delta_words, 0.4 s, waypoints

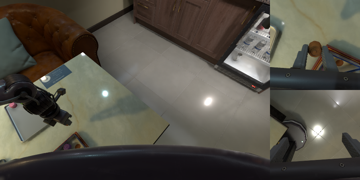R 427 211 345, 0 100 1, 100 0 3, 110. L -330 610 192, 0 100 0, 93 0 -36, 28. Base. Camera 696, 0 86 52, 100 0 0

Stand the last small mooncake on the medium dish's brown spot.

R right 0 tipaway 0 L right 10 near 8 cw 2 close 1 B500500500
